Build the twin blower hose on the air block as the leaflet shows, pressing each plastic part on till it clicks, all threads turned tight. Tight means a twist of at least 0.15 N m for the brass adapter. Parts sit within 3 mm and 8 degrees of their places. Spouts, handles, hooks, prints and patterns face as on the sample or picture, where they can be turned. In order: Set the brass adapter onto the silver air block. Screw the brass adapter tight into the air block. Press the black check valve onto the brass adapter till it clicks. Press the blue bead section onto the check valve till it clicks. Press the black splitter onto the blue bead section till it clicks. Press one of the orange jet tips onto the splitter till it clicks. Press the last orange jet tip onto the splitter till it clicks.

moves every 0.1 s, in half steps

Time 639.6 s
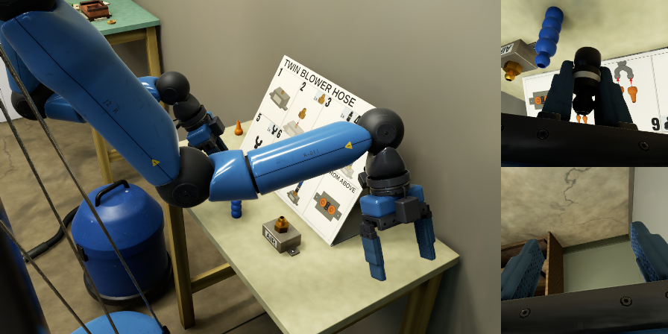C534 R563651394520589458590500543094e473612407 L486667495550587494511500599025e379623502

L561456427500522500500
L564482416500520500500
L568498414500520500500
L570512417500522500500
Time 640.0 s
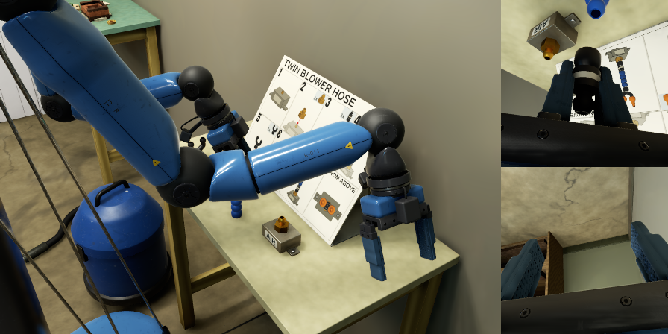C534 R563651394520589458590500543094e473612407 L501659477548587486529500596025e396624500

L573524422500520500500
L570530429497512499500
L564532439497506499500
L545532458
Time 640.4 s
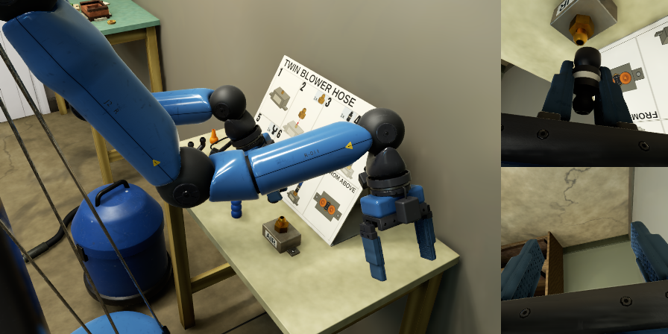C534 R563651394520589458590500543094e473612407 L515665462546587481538500592025e413621495

L525528476
L509516492
hold
L498500501
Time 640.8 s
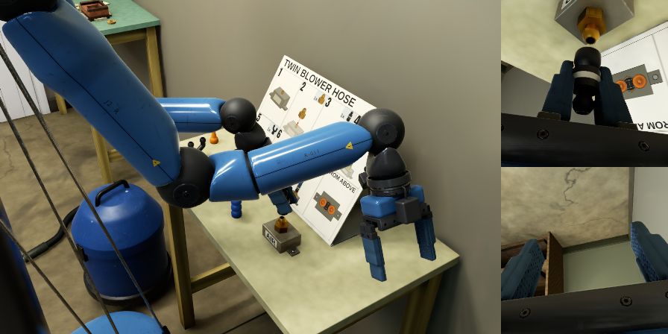C534 R563651394520589458590500543094e473612407 L520669458546587480539500592025e417619493

hold
L500502500
L501508502
L501516502
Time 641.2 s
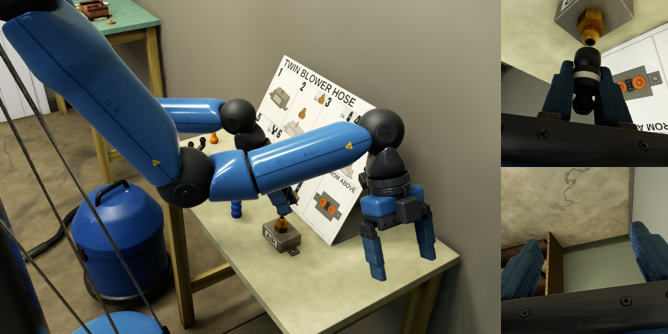C534 R563651394520589458590500543094e473612407 L520670458546587480539500592025e417619493

L500522500
L500526500
L500526500
L502528499
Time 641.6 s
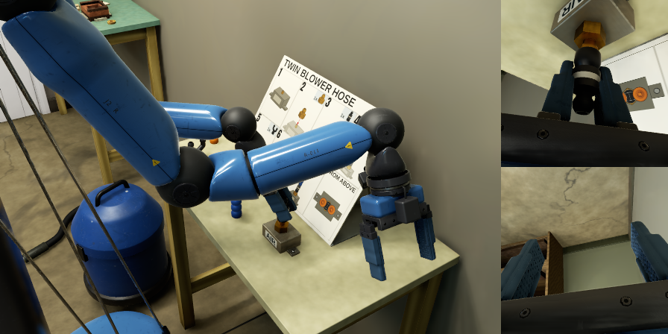C534 R563651394520589458590500543094e473612407 L520675458546587480539501592025e417619493

L506532499
L508528498
L510534497
L511540498
